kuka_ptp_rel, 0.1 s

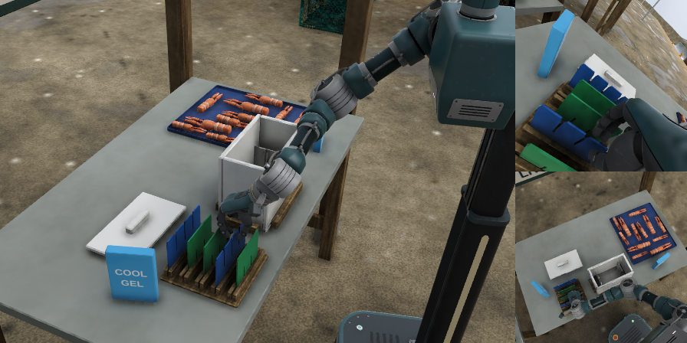R joints 49 -3 -85 68 12 -82 94, 530 157 124, 0 0 -100, 96 -27 0, 18, tips 15 30 124, 23 63 125, 6 63 125, -10 40 67, -21 39 59. Torso joints 832. Base. Camera 374 1191 1063, 8 -81 -58, -99 -13 4

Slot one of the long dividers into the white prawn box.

GRIP(9.8)
